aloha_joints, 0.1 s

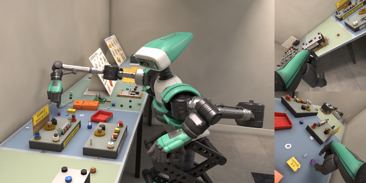R joints 106 36 -74 50 114 -88 -69, 666 -217 70, -1 0 -100, 8 100 0, 18, tips 15 24 124, 15 69 126, 7 43 74, -10 40 66, -21 39 59. L joints 96 136 -63 105 125 -75 -36, 284 580 167, 1 0 -100, -99 16 -1, 23, tips 16 -20 107, 17 -73 108, 6 -43 74, -10 -40 66, -22 -39 60. Torso joints 114. Base. Camera 545 1279 663, -21 -92 -33, -98 20 5
[1.680, 2.371, -1.095, 1.834, 2.186, -1.307, -0.629, 0.24, 0.016, -0.020, 0.107, 0.017, -0.073, 0.108, 0.006, -0.043, 0.074, -0.010, -0.040, 0.066, -0.022, -0.039, 0.060, 1.850, 0.623, -1.289, 0.873, 1.995, -1.537, -1.210, 0.18, 0.015, 0.024, 0.124, 0.015, 0.069, 0.126, 0.007, 0.043, 0.074, -0.010, 0.040, 0.066, -0.021, 0.039, 0.059, 0.114, 0.000, 0.000, 0.000]

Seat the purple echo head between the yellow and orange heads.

[1.680, 2.371, -1.095, 1.834, 2.186, -1.307, -0.629, 0.24, 0.016, -0.020, 0.107, 0.016, -0.074, 0.108, 0.006, -0.044, 0.074, -0.010, -0.040, 0.066, -0.021, -0.039, 0.060, 1.835, 0.615, -1.289, 0.855, 1.987, -1.538, -1.238, 0.18, 0.014, 0.024, 0.124, 0.015, 0.070, 0.126, 0.007, 0.043, 0.074, -0.010, 0.040, 0.066, -0.021, 0.039, 0.059, 0.114, 0.000, 0.000, 0.000]
